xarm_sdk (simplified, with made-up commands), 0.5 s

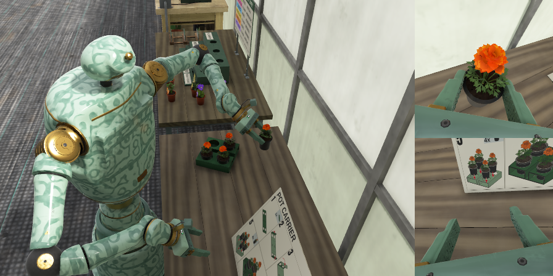R 476 -129 905, 53 54 -65, 71 -70 0, 74. L 497 382 999, 85 0 -53, -2 -100 -2, 53. Base. Camera 804 -736 1919, -35 69 -63, 89 46 1
right.set_servo_cartesian([475.7, -129.2, 905.2, -179.7, -49.5, 45.2])
right.set_gripper_position(569)
left.set_servo_cartesian([496.5, 382.1, 999.5, -177.9, -57.9, -2.8])
left.set_gripper_position(413)
base.move(0.0, 0.0, 0.0)

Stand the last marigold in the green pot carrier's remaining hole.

right.set_servo_cartesian([475.8, -129.4, 905.1, -179.7, -49.5, 45.2])
left.set_servo_cartesian([462.0, 413.6, 998.5, -178.0, -57.9, -0.1])
left.set_gripper_position(393)
